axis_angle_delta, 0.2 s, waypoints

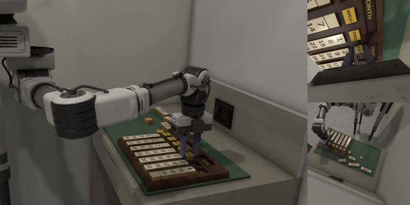R 662 -237 45, 0 0 -100, 100 0 0, 30. Camera 240 -971 437, 36 89 -28, 93 -36 5

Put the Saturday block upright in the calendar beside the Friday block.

position: 0.0 0.6 1.3; rotation: 0.00 -0.02 -1.00 0.3
